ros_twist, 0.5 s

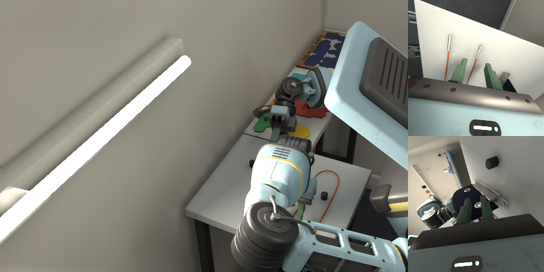R 540 -64 66, -15 92 -37, 0 -37 -93, 22. L 417 109 37, 1 0 -100, 100 7 1, 40. Base. Camera 123 891 969, 44 -65 -63, -86 -50 -9

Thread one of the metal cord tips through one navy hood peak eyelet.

right_twist: {linear: {x: 0.000, y: 0.000, z: 0.000}, angular: {x: 0.00, y: 0.00, z: 0.00}}
right_gripper: {position: 0.022}
left_twist: {linear: {x: 0.001, y: 0.005, z: -0.035}, angular: {x: 0.00, y: 0.00, z: -0.16}}
left_gripper: {position: 0.021}
cmd_vel: {linear: {x: 0.000, y: 0.000}, angular: {z: 0.000}}
